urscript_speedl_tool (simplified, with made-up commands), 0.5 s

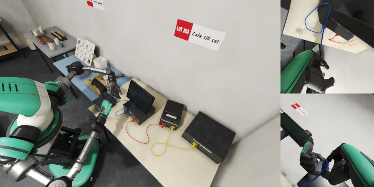R -183 711 580, 45 39 80, -2 -89 45, 6, tips 15 31 123, 16 61 125, 7 45 63, -10 42 56, -22 41 51. L -137 713 629, 48 -21 -85, 13 -94 30, 14, tips 16 -27 124, 15 -67 125, 6 -44 67, -10 -41 58, -22 -41 54. Base. Camera 963, 2 74 68, 100 -2 0

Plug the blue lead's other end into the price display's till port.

right: speedl(in_tool([0.211, -0.076, -0.104, 0.49, 0.28, -1.03]), a=5)
right: rq_move(255)
right: set_thumb([0.000, 0.000, 0.000])
right: set_index([0.000, 0.000, 0.000])
right: set_middle([0.000, 0.000, 0.000])
right: set_ring([0.000, 0.000, 0.000])
right: set_little([0.000, 0.000, 0.000])
left: speedl(in_tool([0.007, 0.050, -0.116, -0.08, 0.69, -0.81]), a=5)
left: rq_move(216)
left: set_thumb([0.000, 0.000, 0.000])
left: set_index([0.000, 0.000, 0.002])
left: set_middle([0.000, 0.001, 0.004])
left: set_ring([-0.002, -0.002, 0.009])
left: set_little([0.001, 0.003, 0.007])
set_base([0.000, 0.000, 0.000])
